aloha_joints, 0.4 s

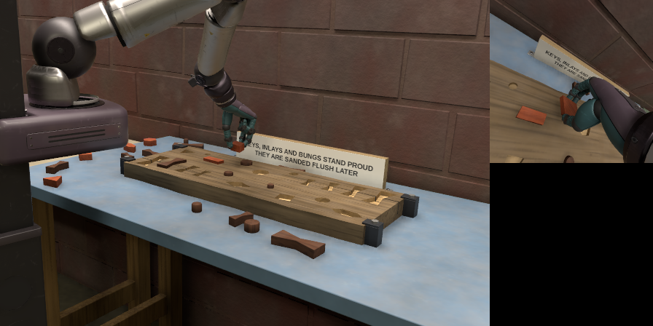R joints 33 65 56 106 60 -44 -86, 590 79 104, 0 0 -100, 100 -3 0, 29, tips 15 25 124, 23 69 125, 6 68 125, -10 42 56, -22 41 51. Torso joints 811. Base. Camera -400 -976 444, 67 69 -27, 72 -69 3
[0.572, 1.141, 0.976, 1.842, 1.050, -0.766, -1.498, 0.30, 0.015, 0.025, 0.124, 0.023, 0.069, 0.125, 0.006, 0.068, 0.125, -0.010, 0.042, 0.056, -0.022, 0.041, 0.051, 0.811, 0.000, 0.000, 0.000]

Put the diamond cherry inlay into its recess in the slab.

[0.838, 1.048, 0.926, 2.006, 0.962, -0.396, -1.799, 0.15, 0.018, 0.056, 0.113, 0.022, 0.053, 0.121, 0.005, 0.052, 0.119, -0.011, 0.042, 0.056, -0.021, 0.041, 0.051, 0.811, 0.000, 0.000, 0.000]
